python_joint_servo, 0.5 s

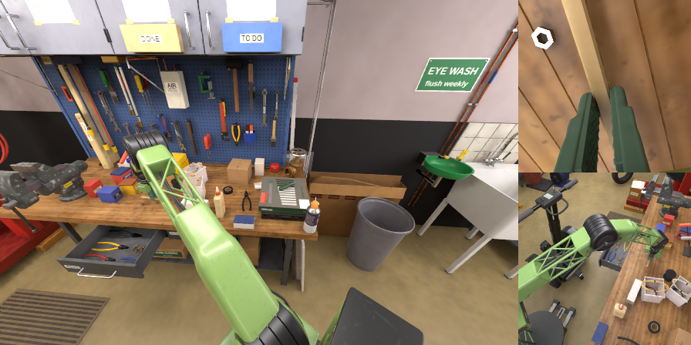R joints 8 63 65 0 52 -37, 1077 -142 26, 0 0 -100, 48 -88 0, 13. Torso joints 731. Camera -3 125 803, 53 -65 -54, -78 -63 0
arm.servo_j([0.139, 1.099, 1.132, 0.000, 0.914, -0.643])
arm.gripper.move(0.013)
torso.move(0.731)

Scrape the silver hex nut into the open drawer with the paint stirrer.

arm.servo_j([0.137, 1.109, 1.128, 0.001, 0.903, -0.641])
arm.gripper.move(0.000)
